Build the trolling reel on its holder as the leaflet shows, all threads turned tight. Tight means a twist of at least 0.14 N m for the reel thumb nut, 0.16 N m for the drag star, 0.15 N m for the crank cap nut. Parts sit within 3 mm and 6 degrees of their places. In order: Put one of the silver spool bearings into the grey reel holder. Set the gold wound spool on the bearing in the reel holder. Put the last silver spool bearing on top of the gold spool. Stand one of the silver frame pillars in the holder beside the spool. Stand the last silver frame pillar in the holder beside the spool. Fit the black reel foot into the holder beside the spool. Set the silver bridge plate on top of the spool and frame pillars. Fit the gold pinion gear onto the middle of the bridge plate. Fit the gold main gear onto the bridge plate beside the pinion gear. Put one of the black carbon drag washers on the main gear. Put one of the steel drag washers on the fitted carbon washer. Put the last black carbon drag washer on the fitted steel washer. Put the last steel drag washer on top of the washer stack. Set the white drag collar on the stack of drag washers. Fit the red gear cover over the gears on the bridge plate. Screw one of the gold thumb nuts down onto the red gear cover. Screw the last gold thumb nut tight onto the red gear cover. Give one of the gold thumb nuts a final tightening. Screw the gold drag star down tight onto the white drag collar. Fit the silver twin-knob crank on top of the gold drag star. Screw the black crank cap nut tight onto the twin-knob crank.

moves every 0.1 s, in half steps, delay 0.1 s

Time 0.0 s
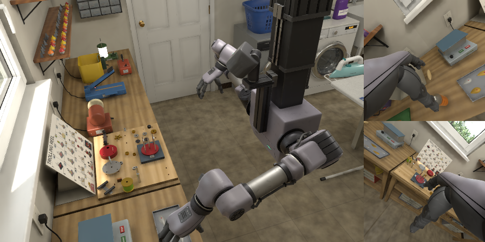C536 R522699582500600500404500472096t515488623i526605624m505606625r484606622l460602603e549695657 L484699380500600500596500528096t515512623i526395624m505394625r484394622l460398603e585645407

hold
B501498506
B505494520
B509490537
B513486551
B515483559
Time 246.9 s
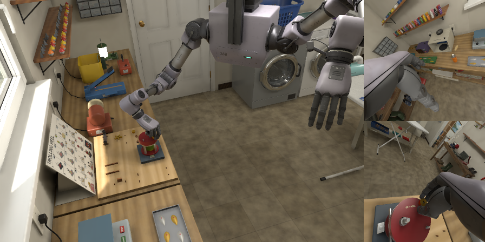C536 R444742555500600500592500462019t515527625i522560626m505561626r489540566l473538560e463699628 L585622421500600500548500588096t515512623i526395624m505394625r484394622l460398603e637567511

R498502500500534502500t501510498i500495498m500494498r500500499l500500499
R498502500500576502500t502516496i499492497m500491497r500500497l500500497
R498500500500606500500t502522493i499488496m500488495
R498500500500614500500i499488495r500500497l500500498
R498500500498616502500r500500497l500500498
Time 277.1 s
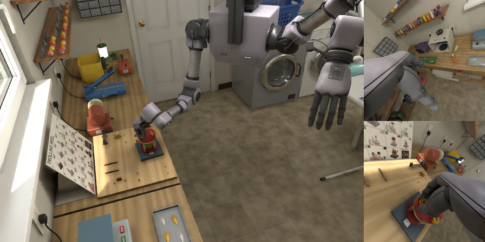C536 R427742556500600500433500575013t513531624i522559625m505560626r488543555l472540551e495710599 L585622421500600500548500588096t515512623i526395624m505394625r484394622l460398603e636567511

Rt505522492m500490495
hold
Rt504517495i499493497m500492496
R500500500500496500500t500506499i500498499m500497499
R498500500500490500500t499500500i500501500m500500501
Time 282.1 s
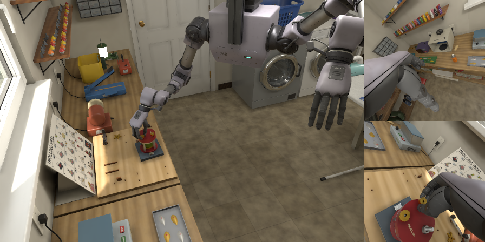C536 R428742556501600500428501431014t515531624i522561625m505559625r488541558l473538553e483705645 L585622421500600500548500588096t515512623i526395624m505394625r484394622l460398603e637567511

R498500500502610502500r500501499l500501498
R498500500502606502500
R498500500502608502500
R498498500502610502500
R498498500502610500500
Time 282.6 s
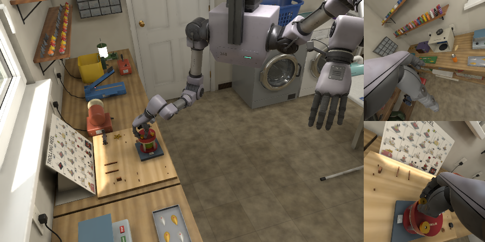C536 R428742556501600499403501525014t515531624i522561625m505559625r488542556l472539551e500713616 L585622421500600500548500588096t515512623i526395624m505394625r484394622l460398603e637567511

R498498500502600500500
R498498500504562500500
R498498500504522500500
hold
hold
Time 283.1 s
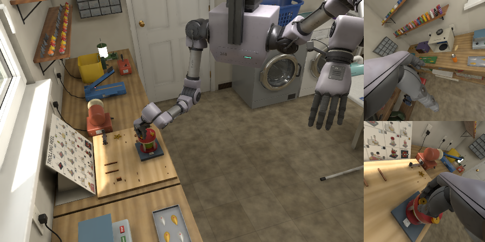C536 R428742556500600500433500575014t515531624i522560625m505559625r488542556l472539551e495710599 L585622421500600500548500588096t515512623i526395624m505394625r484394622l460398603e636567511

R496498500500496500500t501516495i500494498m500493497l500501500
R496500498500492500500t500506498i500498499m500498499
R498500498500482500500t500499500i500501500m500501500l500499500
R498500498500470500500l500499500
R500500500500440498500i500501500
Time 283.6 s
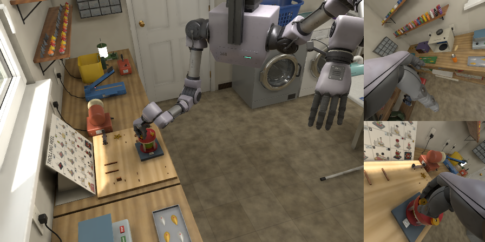C536 R427742556500600500427500568017t515529624i522561625m505561626r488542556l472539551e496710600 L585622421500600500548500588096t515512623i526395624m505394625r484394622l460398603e636567511

R500500500502408498500t500500499i500502500m500501500
R502500502500394500500t500498499i500504500m500503499
R502500500498394500500t500495500i501506501m500508500r500499503l500499502
R502500500498394500500m500507500r500499505l500499505
R502500500498392500500t500498500i500503500r500498506l500500506
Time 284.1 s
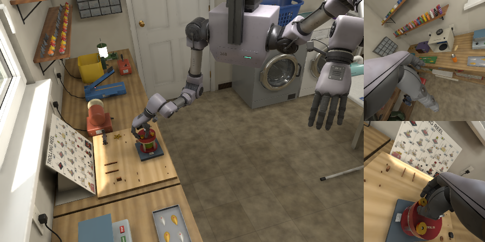C536 R428742555501600501401501489026t515525624i522566625m505567625r488541558l473538552e500713619 L585622421500600500548500588096t515512623i526395624m505394625r484394622l460398603e636567511

R502500502498392500500r500499505l500499505
R500500502498394500500t500501500i500501500r500499504l500499503
R500498502500392500500r500500503l500500502
R502498502500392498500
R502500502500392496500l500500501
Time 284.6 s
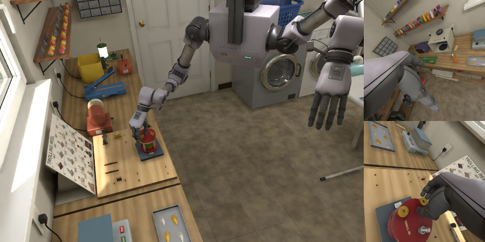C536 R428742556499600501456501410029t515525624i522569625m505569625r489540565l473538559e479703647 L585622421500600500548500588096t515512623i526395624m505394625r484394622l460398603e637567511

R498500502500392496500
R498498502498394498500
R498498502498394498500
R498498502500392498500
R500498500502394496500
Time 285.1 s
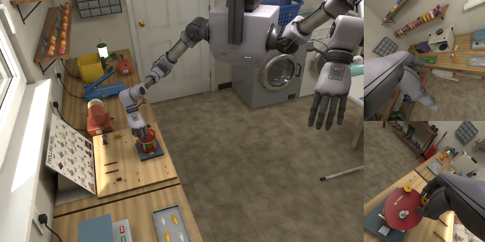C536 R428742557498600500552501415029t515525624i522569625m505569625r489540566l473537560e456690647 L585622421500600500548500588096t515512623i526395624m505394625r484394622l460398603e636567511

R502498500502392496500
R500498498502400498500
R500498498502436498500
R502498500502476498500
hold
